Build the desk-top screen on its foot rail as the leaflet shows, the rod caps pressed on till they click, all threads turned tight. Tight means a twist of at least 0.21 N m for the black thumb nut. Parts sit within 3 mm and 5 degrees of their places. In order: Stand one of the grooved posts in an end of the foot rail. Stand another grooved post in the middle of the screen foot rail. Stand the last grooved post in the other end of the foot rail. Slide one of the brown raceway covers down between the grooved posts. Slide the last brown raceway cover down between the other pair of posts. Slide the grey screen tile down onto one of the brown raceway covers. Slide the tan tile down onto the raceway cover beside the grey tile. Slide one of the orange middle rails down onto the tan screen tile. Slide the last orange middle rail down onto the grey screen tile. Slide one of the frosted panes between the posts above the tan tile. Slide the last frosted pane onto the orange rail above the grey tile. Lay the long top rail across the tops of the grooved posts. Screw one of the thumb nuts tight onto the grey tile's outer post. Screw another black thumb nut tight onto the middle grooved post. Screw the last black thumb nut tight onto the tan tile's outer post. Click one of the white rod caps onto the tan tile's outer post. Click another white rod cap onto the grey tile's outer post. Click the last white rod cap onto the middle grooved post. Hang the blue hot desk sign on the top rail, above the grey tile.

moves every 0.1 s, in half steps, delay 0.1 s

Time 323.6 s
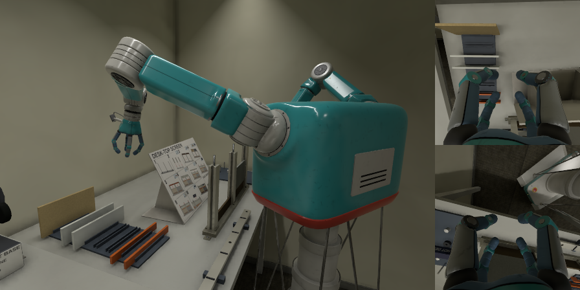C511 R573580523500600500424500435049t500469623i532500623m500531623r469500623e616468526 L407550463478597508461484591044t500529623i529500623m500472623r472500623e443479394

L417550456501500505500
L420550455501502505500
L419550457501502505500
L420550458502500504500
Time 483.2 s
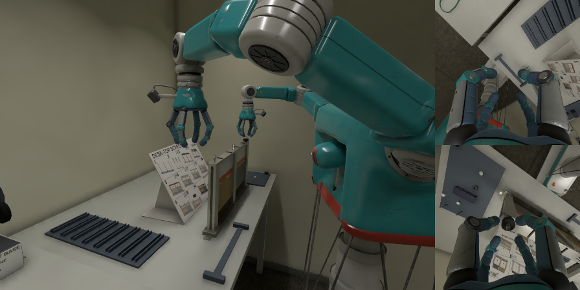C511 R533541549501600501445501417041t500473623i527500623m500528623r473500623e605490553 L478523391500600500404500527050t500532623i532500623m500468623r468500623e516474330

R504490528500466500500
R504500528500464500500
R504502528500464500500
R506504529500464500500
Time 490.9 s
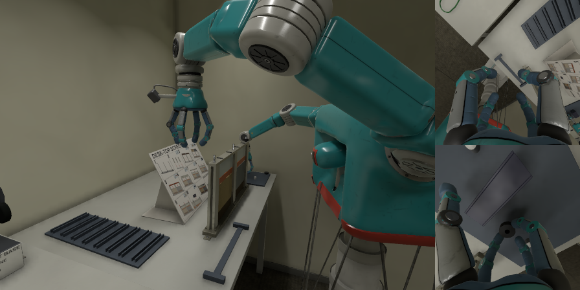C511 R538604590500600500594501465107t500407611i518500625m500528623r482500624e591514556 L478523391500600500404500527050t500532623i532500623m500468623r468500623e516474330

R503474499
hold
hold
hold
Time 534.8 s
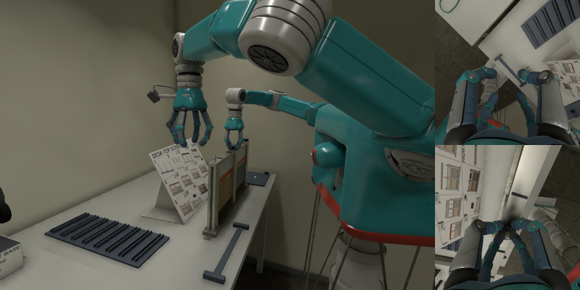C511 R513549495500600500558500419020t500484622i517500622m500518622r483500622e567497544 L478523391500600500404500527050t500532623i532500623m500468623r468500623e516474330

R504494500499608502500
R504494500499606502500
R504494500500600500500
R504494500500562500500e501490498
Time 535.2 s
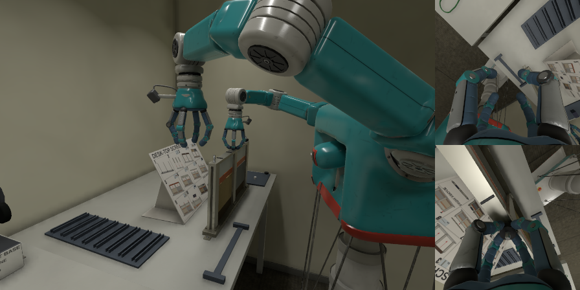C511 R513549495500600500481500402020t500484622i517500622m500518622r483500622e567496544 L478523391500600500404500527050t500532623i532500623m500468623r468500623e516474330

R503494499500522500500
hold
hold
R503494499500494500500t500513493i480499489m501480489r519499489
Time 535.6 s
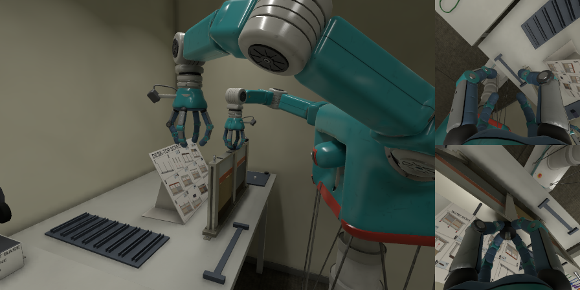C511 R513549495500600500455500411020t500484622i517500622m500518622r483500622e567495544 L478523392500600500404500527050t500532623i532500623m500468623r468500623e516474330

R503494499500490500500t500504498i493500497m500493497r507500497
R503494499500484500500t500499500i501500500m500501500r499500500
R503496499500470500500t500498500i502500500m500502500r498500500
R503496499500440500500t500497500i503500500m500503500r497500500
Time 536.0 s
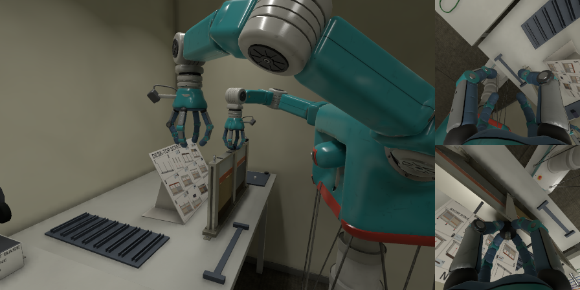C511 R513548495500600500461500408023t500483622i518500623m500519623r482500623e567495544 L478523392500600500404500527050t500532623i532500623m500468623r468500623e516474330

R503496499500410500500t500496500i504500500m500504500r497500500
R503498499500396500500t500495500i506500500m500505500r495500500
R503498499500394500500t500495500r495500500
R503498499502394501500e500502500
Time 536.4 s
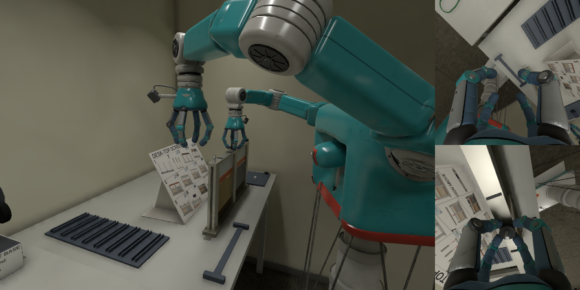C511 R513548495500600500530500405033t500477622i523500623m500524623r477500623e567497544 L478523392500600500404500527050t500532623i532500623m500468623r468500623e516474330

R502498501502394501500t500498500
R502496501500394500500t500499501
R503496499500394500500
R503498499502394501500
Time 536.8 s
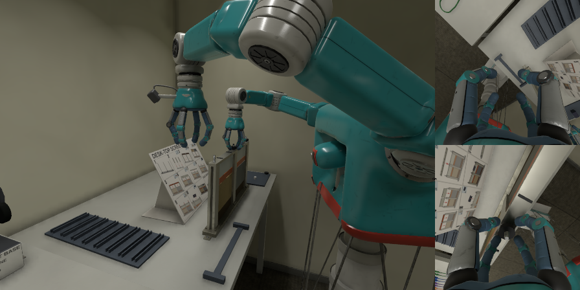C511 R513548495500600500585500447037t500475622i525500623m500525623r475500623e567498544 L478523391500600500404500527050t500532623i532500623m500468623r468500623e516474330

R501498498502394501500
R501498498501394498500
R501496498501394498500e497500498
R503496499500396500500
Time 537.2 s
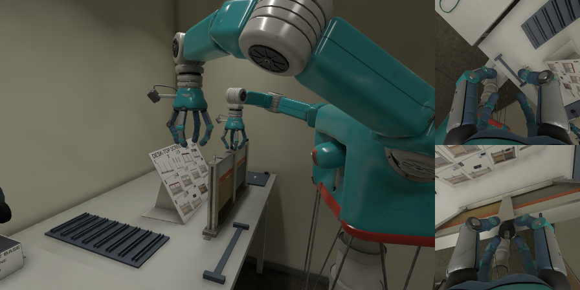C511 R513548495500600500597500525037t500475623i525500623m500525623r474500623e566500544 L478523391500600500404500527050t500532623i532500623m500468623r468500623e516474330

R503496499500396500500
R502498501500394500500
R500498500500394500500
R503498499500394500500
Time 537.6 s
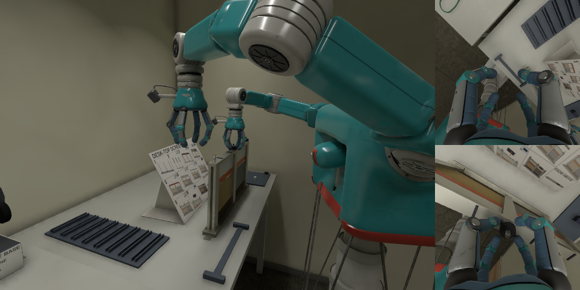C511 R513548495500600500550500587037t500475623i525500623m500525623r474500623e566501544 L478523391500600500404500527050t500532623i532500623m500468623r468500623e516474330

R503498499500394500500
R502498501502394501500
R500496500502394501500e500500500
R501496498500394500500
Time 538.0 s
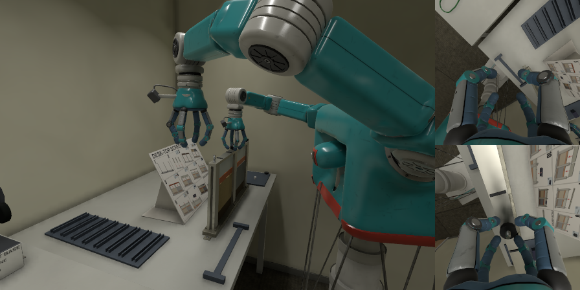C511 R513548495500600500472500596037t500475623i525500623m500525623r474500623e566503544 L478523391500600500404500527050t500532623i532500623m500468623r468500623e516474330

R503496499500394500500
R503498499500394500500
R503498499501394498500
R501498498503394499500
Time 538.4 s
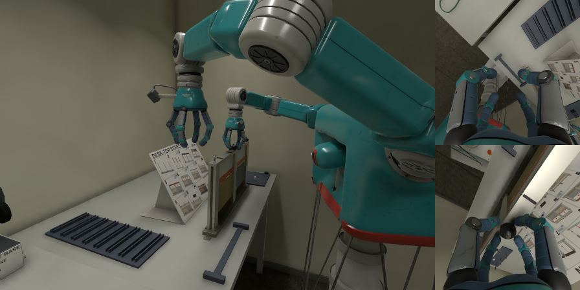C511 R513548495500600500411500546037t500475623i525500623m500525623r474500623e565504544 L478523392500600500404500527050t500532623i532500623m500468623r468500623e516474330

R501498498502394501500
R503496499500394500500e502498501
R502496501500402500500
R502496501500440500500
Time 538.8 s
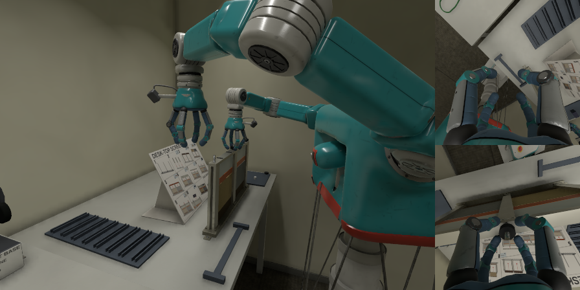C511 R513548495500600500405500468037t500475623i525500623m500525623r474500623e565505544 L478523392500600500404500527050t500532623i532500623m500468623r468500623e516474330

R503498499500478500500
hold
hold
R502498501500506500500t500504500i497500500m500497500r503500500
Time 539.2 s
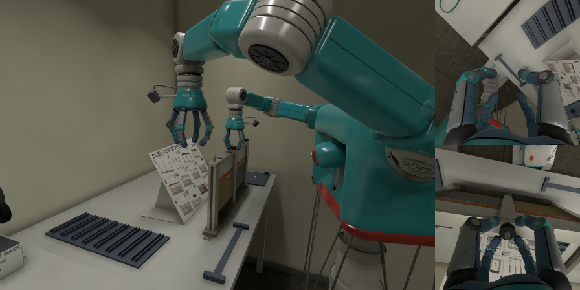C511 R513548495500600500418500443037t500475623i525500623m500525623r474500623e565505544 L478523391500600500404500527050t500532623i532500623m500468623r468500623e516474330

R500498500500510500500t500505500i496500500m500496500r504500500
R501498498500512500500t500505500m500496500
R503496499500518500500t500505500i496500500m500496500r504500500
R503496499500530500500t500504500i496500500m500496500r504500500
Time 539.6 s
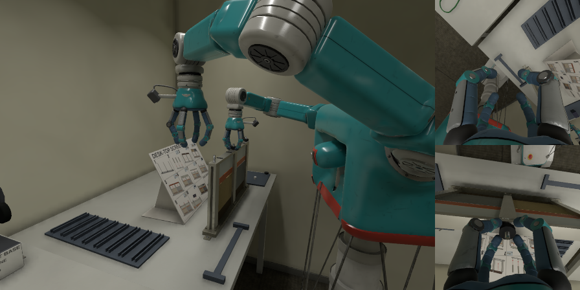C511 R513548495500600500414500448030t500479623i522500623m500522623r477500623e565505544 L478523392500600500404500527050t500532623i532500623m500468623r468500623e516474330

R503496499500544500500t500503500i496500500m500496500r504500500
R501498498500568500500t500501500i498500500m500498500r502500500
R503498499500592500500t500508496i491500496m500490495r510500496
R503498499500602500500t500515492i481500490m500480489r520500490
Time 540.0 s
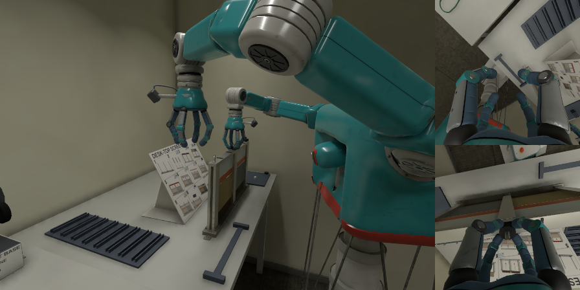C511 R513548495500600500402500481024t500482624i519500623m500520623r480500623e565505544 L478523392500600500404500527050t500532623i532500623m500468623r468500623e516474330

R502498501499602502500t500516491i480500489m500478488r521500488
R502496501499602502500t500512494i484500492m500483491r516500492
R502496501500604500500t500513493i484500491m500482490r516500491
R502496501500604500500t500515492i481500489m500479488r519500489e501486498
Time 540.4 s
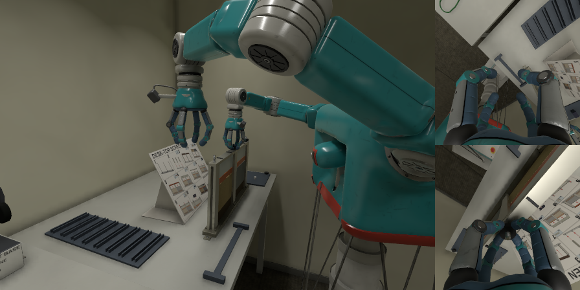C511 R513549495500600500417500555021t500484622i517500622m500518622r483500622e565504544 L478523391500600500404500527050t500532623i532500623m500468623r468500623e516474330

R503496499499604502500t500517491i478500487m500477486r522500487
R503496499499604502500t500518489i476500485m500474484r524500485
R502496501500604500500t500516491i479500488m500478487r521500488
R503496502500604500500t500513492i482500490m500481489r518500490
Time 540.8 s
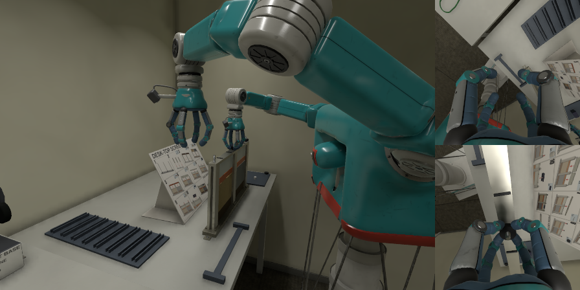C511 R513549495500600500481500598020t500484622i517500622m500518622r483500622e566502544 L478523392500600500404500527050t500532623i532500623m500468623r468500623e516474330

R504496500500604500500t500515491i480500488m500478487r520500488
R504496500499602502500t500517490i477500486m500476485r523500486
R504496500499602502500t500518490i476500485m500475485
R504496500500604500500e503488499
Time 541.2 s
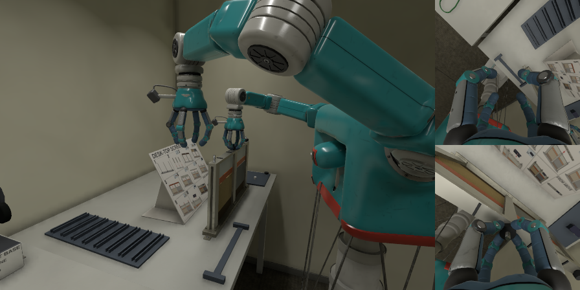C511 R513549495500600500556500583020t500484622i517500622m500518622r483500622e566501544 L478523392500600500404500527050t500532623i532500623m500468623r468500623e516474330

R504496500500604500500
R504496500500604500500
R505496499500602500500
R505496499500602500500
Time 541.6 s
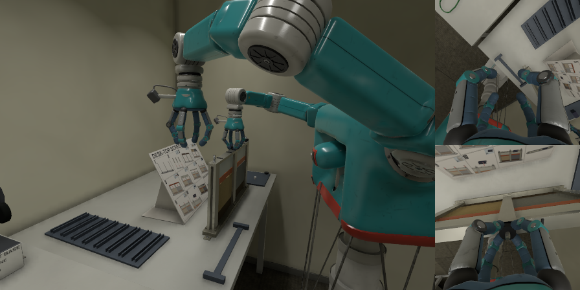C511 R513549495500600500598500519020t500484622i517500622m500517622r483500622e566500544 L478523391500600500404500527050t500532623i532500623m500468623r468500623e516474330

R505496499497604501500
R504496498497604501500e504488500
R504496498500602500500
R504496498500604500500
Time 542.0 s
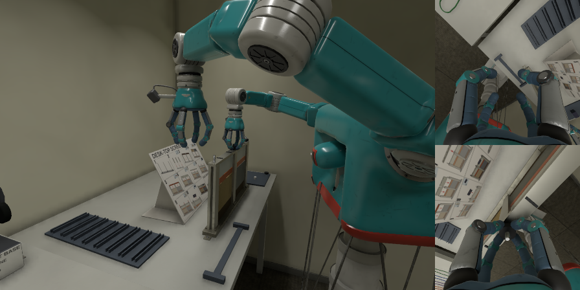C511 R513549495500600500583500444020t500484622i517500622m500517622r483500622e567498544 L478523392500600500404500527050t500532623i532500623m500468623r468500623e516474330

R504496498500604500500
R504496498500604500500
R504496498499600502500m501475485r524500485
R503496499500468500500
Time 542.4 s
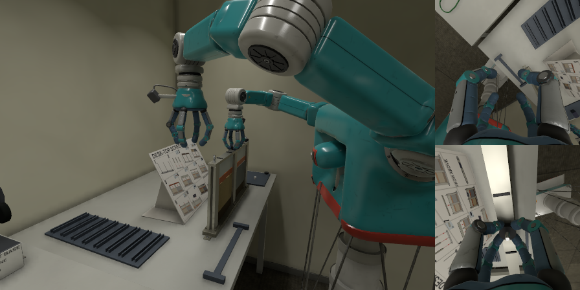C511 R513549495500600500520500402021t500484622i517500622m500518622r482500622e567497544 L478523392500600500404500527050t500532623i532500623m500468623r468500623e516474330

hold
hold
hold
hold
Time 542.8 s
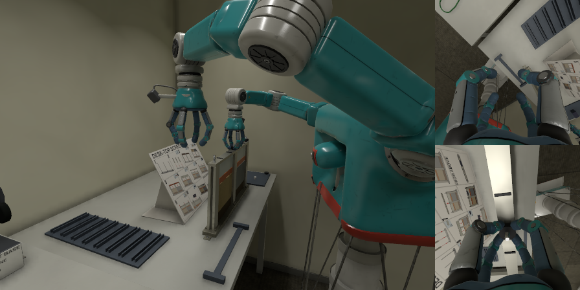C511 R513549495500600500533500406020t500484622i516500621m500517622r483500622e567497544 L478523392500600500404500527050t500532623i532500623m500468623r468500623e516474330

R503496499500510500500
R503496499500520500500
R503496499500522500500
R503496499500522500500
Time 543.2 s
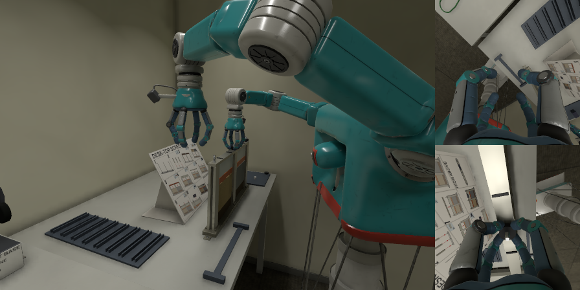C511 R513549495500600500525500403020t500484622i516500621m500517622r483500622e567497544 L478523392500600500404500527050t500532623i532500623m500468623r468500623e516474330

R503496499500524500500t500516491i481499489m501479488r521499488
R503496499499524502500t500518490i479499487m501477486r523499486
R503496499499514502500t500519489i477499486m501475485r524499485
R503496499500506500500i477499486m501475485r524499485
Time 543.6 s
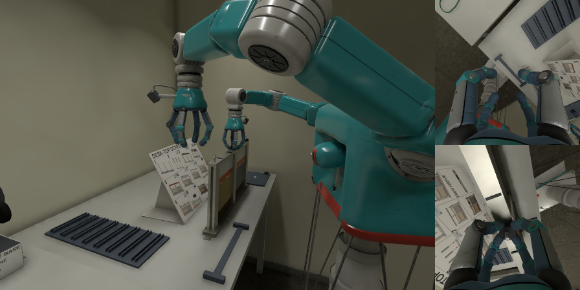C511 R513549495500600500507500400020t500484622i516500621m500517622r482500622e567497544 L478523392500600500404500527050t500532623i532500623m500468623r468500623e516474330

Ri477499486m501475485r524499485
hold
Rt500514492i482499490m501481489r519499489
Rt500505498i494500497m500493497r507500497
Rt500499500i501500500m500501500r499500500
Rt500498500i502500500m500502500r498500500
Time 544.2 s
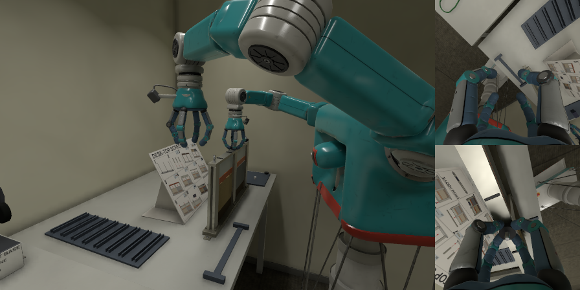C511 R513549495500600500506500400022t500483623i517500622m500518622r482500622e567497544 L478523392500600500404500527050t500532623i532500623m500468623r468500623e516474330

Rt500497500i503500500m500503500r497500500
Rt500497500i503500500m500503500r497500500
Ri503500500m500503500r497500500
Rt500497500m500502500r498500500
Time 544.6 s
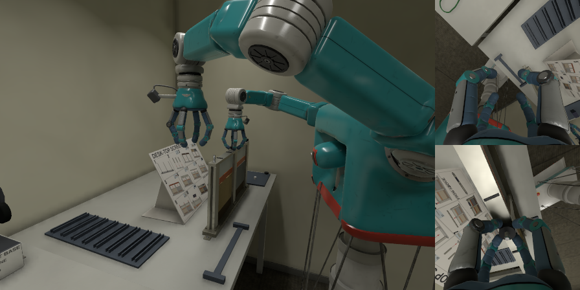C511 R513549495500600500505500400029t500479623i521500622m500522622r478500622e567497544 L478523391500600500404500527050t500532623i532500623m500468623r468500623e516474330

Rt500497500i502500501m500502501
Ri503500501r499500501
Rm500502501r499500501
Rt500499500r499500501
Rr499500500
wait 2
R501474498t500497500i504500500m500503500r497500500
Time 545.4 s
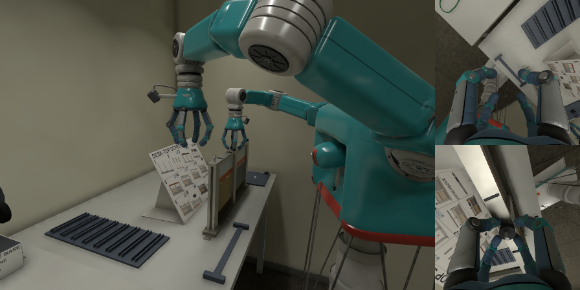C511 R513549495500600500505500400035t500475623i524500623m500524623r476500623e567497544 L478523391500600500404500527050t500532623i532500623m500468623r468500623e516474330

R500452504500498500500
R493446528500488500500m500503500
R484454555500478500500
R477478575500472500500r499500500
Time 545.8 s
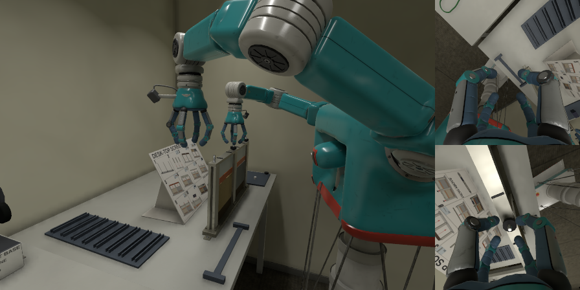C511 R512540499500600500511500401041t500473623i528500623m500527623r473500623e569494544 L478523391500600500404500527050t500532623i532500623m500468623r468500623e516474330

R473504584500466500500
R478520585502464501500
R483526583502464501500e522508513
R492528581500464500500
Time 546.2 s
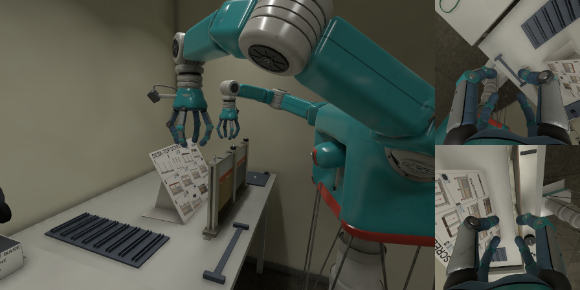C511 R507541515500600500533500406042t500472623i528500623m500528623r472500623e572496546 L478523392500600500404500527050t500532623i532500623m500468623r468500623e516474330

R496530577500464500500
R498532573502464501500
R501532573502464501500
R504530572502464501500
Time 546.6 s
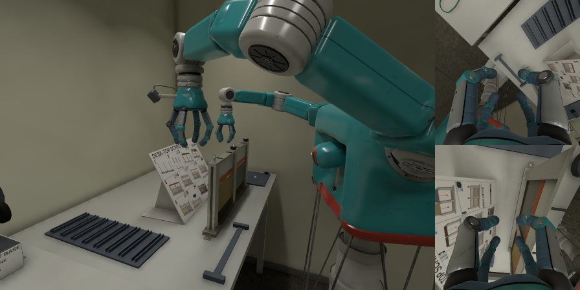C511 R505549535500600500560500420042t500472623i528500623m500528623r472500623e576499549 L478523392500600500404500527050t500532623i532500623m500468623r468500623e516474330

R504530572502464501500
R508530570500464500500
R512530565500464500500
R518530564500462500500
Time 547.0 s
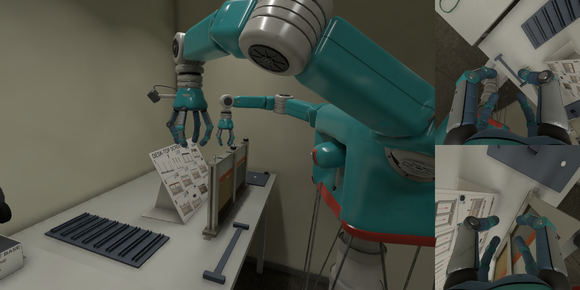C511 R506555549500600500577500436042t500472623i528500623m500528623r472500623e578502551 L478523392500600500404500527050t500532623i532500623m500468623r468500623e516474330

R522530562500462500500
R523530560502464501500
R523530560502464501500
R528530558500464500500
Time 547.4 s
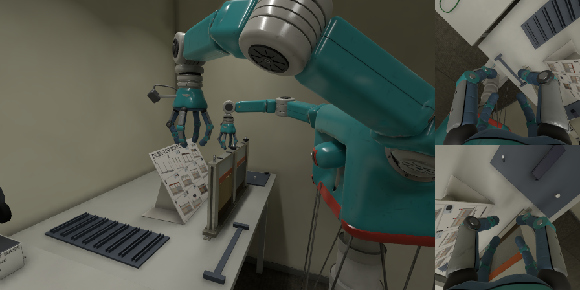C511 R510563562500600500592500460042t500472623i528500623m500528623r472500623e582505552 L478523392500600500404500527050t500532623i532500623m500468623r468500623e516474330

R533530554500464500500
R537530552500464500500
R540530549500464500500
R545530550502464501500
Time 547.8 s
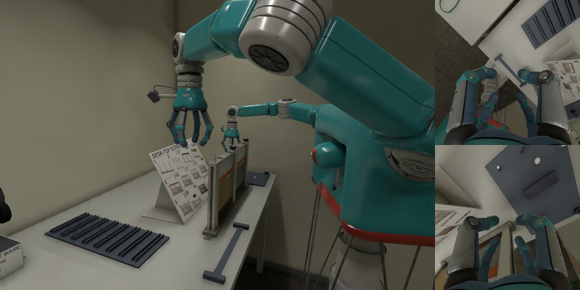C511 R518571576500600500600500490042t500472623i528500623m500528623r472500623e587508554 L478523391500600500404500527050t500532623i532500623m500468623r468500623e516474330

R545530550501464503500
R549530547499464502500
R553532543500464500500
R557532541500464500500
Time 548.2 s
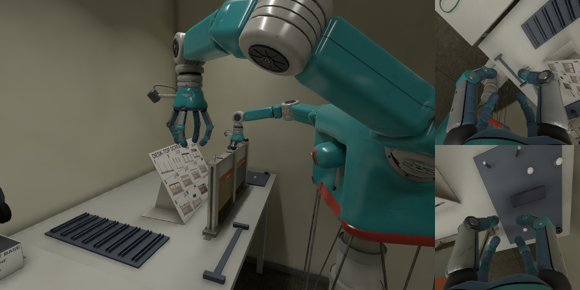C511 R527578586500600500599500514042t500472623i528500623m500528623r472500623e591509555 L478523392500600500404500527050t500532623i532500623m500468623r468500623e516474330

R561530538500464500500
R564530538500464500500
R565530536500464500500
R569530536502464501500
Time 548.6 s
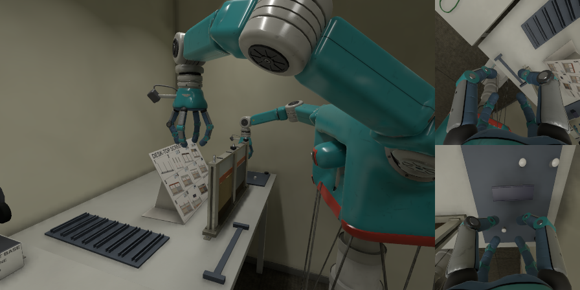C511 R540585594500600499591500541042t500472623i528500623m500528623r472500623e598510557 L478523391500600500404500527050t500532623i532500623m500468623r468500623e516474330

R574532532502464501500
R580532529500464500500
R584530524500464500500
R580528522500466500500
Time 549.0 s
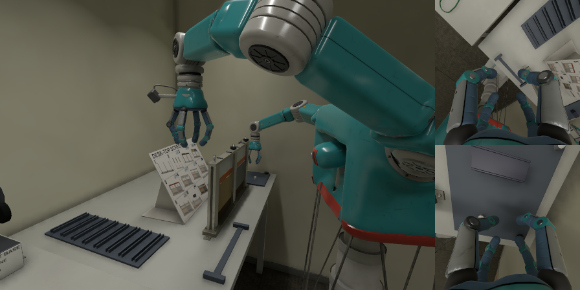C511 R556593602500600500577500564042t500472623i528500623m500528623r472500623e605510557 L478523391500600500404500527050t500532623i532500623m500468623r468500623e516474330

R572524519500470500500
R558520516500476500500
R544514512500482500500
R533510508500488500500
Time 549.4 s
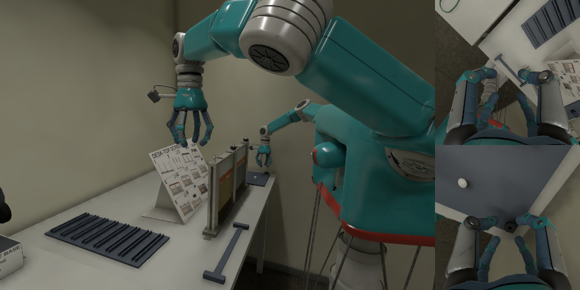C511 R572598606500600500560500580042t500472623i528500623m500528623r472500623e611509557 L478523392500600500404500527050t500532623i532500623m500468623r468500623e516474330

R524506507500490500500
R514502504
hold
hold
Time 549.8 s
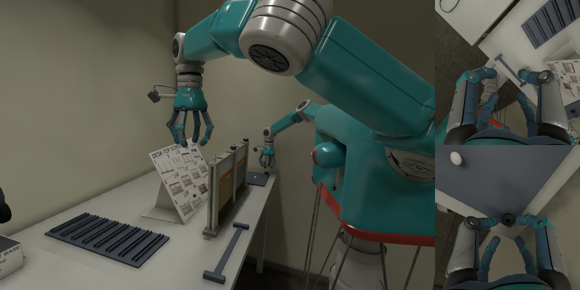C511 R577600608500600500554501584042t500472623i528500623m500528623r472500623e613509557 L478523392500600500404500527050t500532623i532500623m500468623r468500623e516474330

hold
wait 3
R502514501
R503530502
R503534502
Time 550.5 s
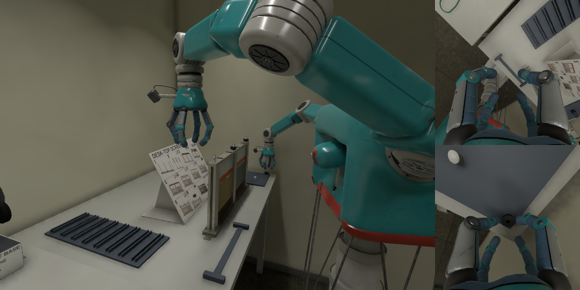C511 R577603608500600500554500584042t500472623i528500623m500528623r472500623e612510557 L478523391500600500404500527050t500532623i532500623m500468623r468500623e516474330

R502530501
R500524500e487514502
R500518500
R500510500
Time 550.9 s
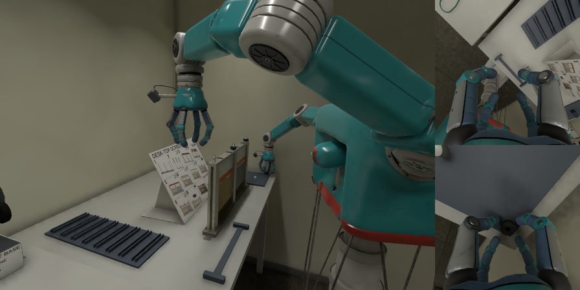C511 R577609608500600500554500584042t500472623i528500623m500528623r472500623e610515558 L478522392500600500404500527050t500532623i532500623m500468623r468500623e516474330

R503510499501500498500
hold
hold
hold
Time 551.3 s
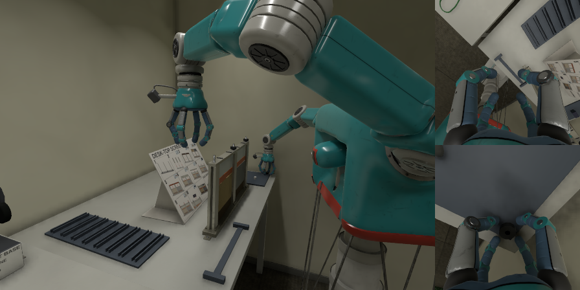C511 R577611608501600500554500584042t500472623i528500623m500528623r472500623e609517558 L478523391500600500404500527050t500532623i532500623m500468623r468500623e516474330

Rt500508500i492500500m500495500r508500500
Rt500510500i489500500r510500500
Rt500505500m500495500r505500500
Rt500504500i495500500m500494500r505500500
Ri498500500m500495500r503500500
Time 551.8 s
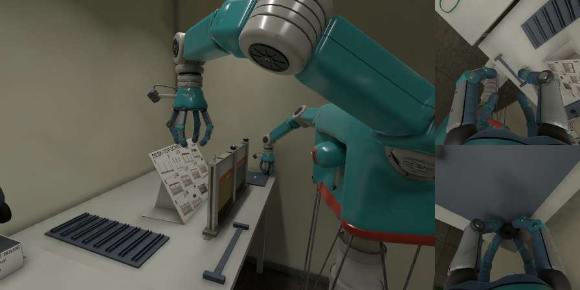C511 R577611608501600500554500584029t500480623i519500623m500523623r479500623e609517558 L478523391500600500404500527050t500532623i532500623m500468623r468500623e516474330

Rt500503499i495500498m500495498r505500498
Rt500510495i485500493m500486493r515500493
Rt500514492i478500488m500480489r521500488
Rt500510495i484500492m500487493r515500492
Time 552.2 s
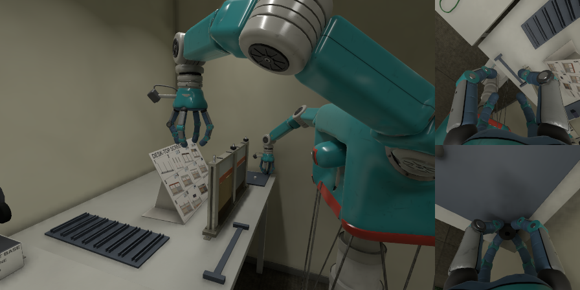C511 R577611608501600500554500584021t500483622i517500622m500518622r482500623e609517558 L478523392500600500404500527050t500532623i532500623m500468623r468500623e516474330

Rr515500492
Rt500510495i484500491m500486493r516500492
Ri483500491
Rt500511495r517500492
R500490500r517500491
